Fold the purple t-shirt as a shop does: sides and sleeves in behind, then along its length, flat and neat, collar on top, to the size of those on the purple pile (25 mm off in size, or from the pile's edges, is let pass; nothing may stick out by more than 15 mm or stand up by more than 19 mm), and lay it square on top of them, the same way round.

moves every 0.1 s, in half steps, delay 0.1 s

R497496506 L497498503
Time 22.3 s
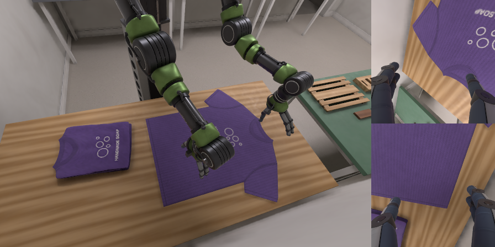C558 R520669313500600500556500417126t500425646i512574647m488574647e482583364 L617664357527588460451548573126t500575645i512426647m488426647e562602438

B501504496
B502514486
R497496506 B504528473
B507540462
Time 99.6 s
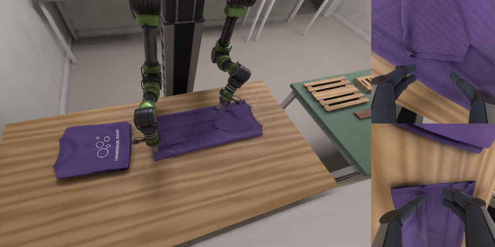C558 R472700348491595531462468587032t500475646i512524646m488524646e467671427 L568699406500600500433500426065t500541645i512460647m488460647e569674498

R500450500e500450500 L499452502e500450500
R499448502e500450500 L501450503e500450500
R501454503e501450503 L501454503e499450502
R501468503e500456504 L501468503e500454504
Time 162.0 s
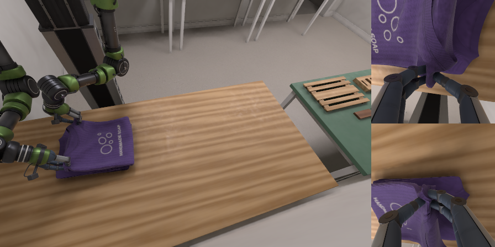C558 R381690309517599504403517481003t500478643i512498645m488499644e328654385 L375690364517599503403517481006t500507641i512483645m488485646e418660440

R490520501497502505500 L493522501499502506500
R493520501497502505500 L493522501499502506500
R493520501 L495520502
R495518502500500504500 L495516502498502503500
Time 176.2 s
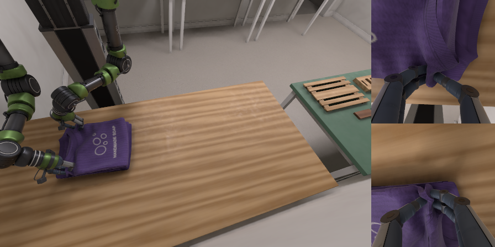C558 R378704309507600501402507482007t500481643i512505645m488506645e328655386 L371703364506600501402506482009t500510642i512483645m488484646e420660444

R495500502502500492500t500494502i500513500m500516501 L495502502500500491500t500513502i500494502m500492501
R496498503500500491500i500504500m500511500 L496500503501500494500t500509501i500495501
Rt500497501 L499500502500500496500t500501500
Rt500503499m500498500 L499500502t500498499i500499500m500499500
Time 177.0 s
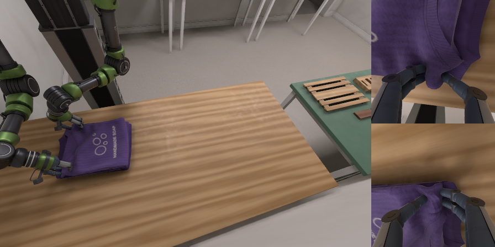C558 R377704309514599502403514482021t500483643i512520645m488521645e326655387 L370704364514599502403514483025t500522644i512480646m488479646e419660442

Rt500501501i500498500m500497500 Lt500496499i500506499m500505499
Rt500498502i500500501m500500501 Lt500499501i500503501m500502501
Rt500497502i500501501m500501501 Lt500501501i500502500m500500501
Rt500497502i500501501m500501501 Lt500501501i500502500
hold
Rt500498502i500501501m500501501 Li500501500m500500501
R499502502t500492502i500506501m500506501 L499504502t500505501i500495501m500494501
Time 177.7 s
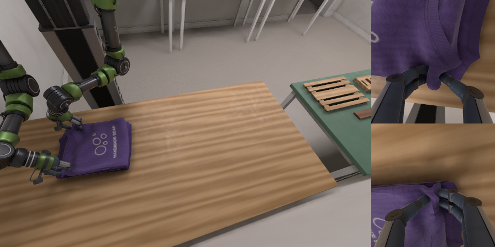C558 R377704309514599502403514482016t500485644i512518646m488518646e326655387 L370704364514599502403514483018t500519644i512484646m488483646e419660442

R499504502t500482502i500515501m500515501 L497506501t500515501i500484501m500484501
R497504501t500476501i500520501m500520501 L496506500t500520501i500478501m500479501
R497504501t500479500i500516500m500518500 L496504500t500518500i500479500m500480500
R497502501t500484499m500516500 L495502502t500510500i500483499m500484499
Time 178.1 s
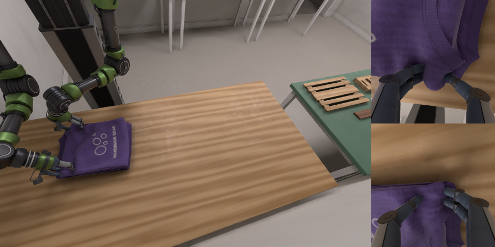C558 R377704308514599502403514482047t500468646i512533647m488529647e326655387 L369704364514599502403514483047t500534646i512470647m488469647e418660442

R496502503t500489499m500514500 L495502502t500507500i500488499m500489499
R495502502t500493499m500513500 L495502502i500492499m500493499
R493502501m500512500 L493500501m500498500
Rt500499500i500499500m500504501 L493500501i500498500m500503501
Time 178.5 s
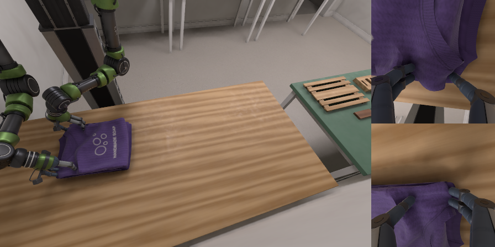C558 R376704308514599502403514482067t500455645i512539647m488538646e326655387 L368704364514599502402514483068t500541645i512456646m488456646e418660441

R495500502t500507500i500495499m500495500 L493500501i500500501m500505501
R493500501t500514500i500491499m500489500 L493500501i500504501
Rt500520498i500487498m500485498 L493498501t500501500i500505501
R495498502t500514498i500490499m500488499 L493498501i500505500
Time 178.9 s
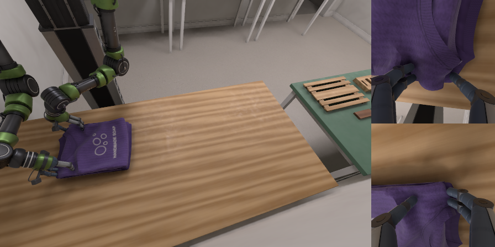C558 R375704308514599502403514482053t500463645i512533646m488533646e326655387 L367704364514599502402514483066t500542645i512457646m488460647e418660440

R495496502t500508499i500493500m500492500 L493496501
R493494501i500496501m500495501 L493496501t500499500i500503500
Rt500500501m500497501 L493494501
R497496501 Lt500498500i500501500
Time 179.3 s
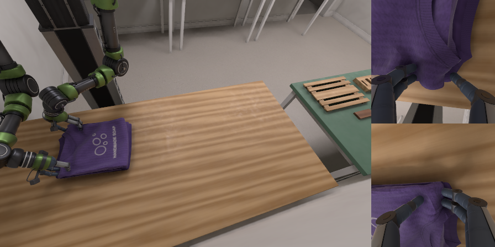C558 R374704308514599502403514482033t500473644i512524646m488522646e325655387 L366704363514599502403514483064t500541645i512461647m488461647e417660440

L497498501
Rt500500501
hold
Rt500500501
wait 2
R499494502 L499494502
R497488501 L501488503
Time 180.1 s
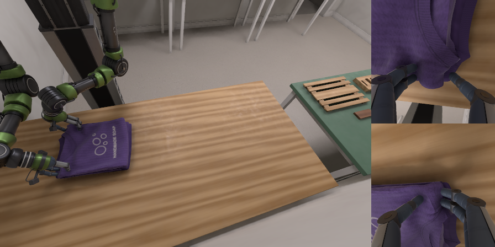C558 R374703308514599502403514482033t500472645i512523646m488521646e325655387 L365703363514599502403514483063t500540645i512461647m488461647e417660439

R496480500 L501480503
R496472500t500498500i500505501m500507501 L501474503
R495464502t500489500i500514501m500516501 L499466502
R493458501t500488500i500515500m500517500 L501460503
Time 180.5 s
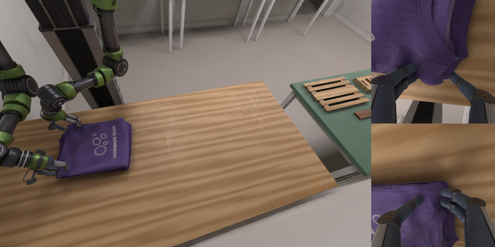C558 R373700308514599502403514482034t500472645i512524646m488522646e325655386 L365701363514599502402514483062t500540645i512461647m488461647e417660439

R491456500i500511500m500512500 L503456504
R492454498 L504456505
R493456501 L508456507
R493456501 L511458509
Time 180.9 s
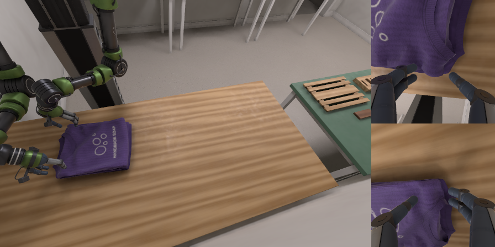C558 R372693307514599502403514482061t500461645i512538647m488538647e325655385 L365693363514599502402514483062t500540645i512461647m488461647e416660438

R495462502 L513462510
R496468500 L511468509
R497476501 L509476508
R497482501 L506482506
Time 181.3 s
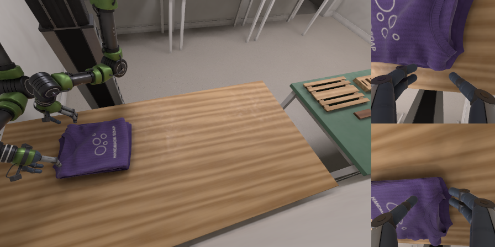C558 R370686307514599502403514482061t500460645i512539647m488539647e325654384 L367686365514599502402514483062t500540645i512461647m488461647e416659437

R499488502 L504488505
hold
L501498503
hold
